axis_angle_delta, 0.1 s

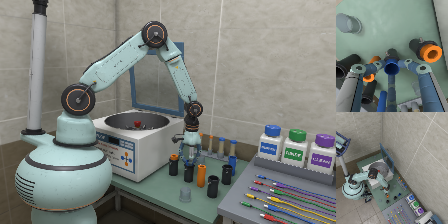R 325 -309 811, -1 -1 -100, 85 53 -1, 32, tips 0 -24 146, 21 12 147, -20 12 147. Base. Camera -602 -764 1296, 82 52 -24, 54 -84 4

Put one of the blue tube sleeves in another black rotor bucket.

position: 0.0 0.0 1.1; rotation: 0.01 0.02 -1.00 0.5; gripper: 3.9; thumb: 0.0 -0.5 0.0; index: 0.4 0.2 0.0; middle: -0.4 0.2 0.0
